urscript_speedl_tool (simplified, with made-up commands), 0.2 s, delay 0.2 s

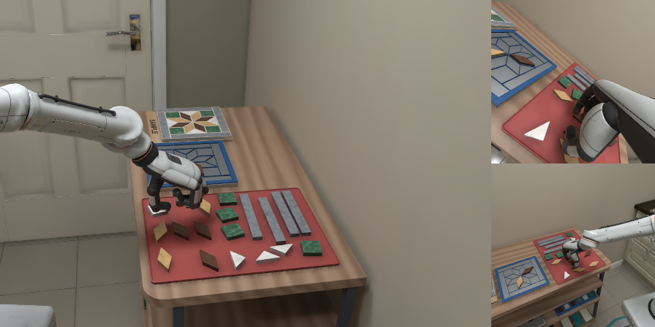R -119 844 1196, 1 100 2, 95 -1 32, 17, tips 24 39 154, 24 94 156, 8 61 105, -14 57 94, -30 56 85. Base. Camera 891, 3 50 86, 100 -6 0

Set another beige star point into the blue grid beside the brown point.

speedl(in_tool([-0.214, -0.059, 0.010, -0.02, 0.02, 0.56]), a=5)
rq_move(222)
set_thumb([0.000, 0.000, 0.000])
set_index([0.000, 0.000, 0.000])
set_middle([0.000, 0.000, 0.000])
set_ring([0.000, 0.000, 0.000])
set_little([0.000, 0.000, 0.000])
set_base([0.000, 0.000, 0.00])
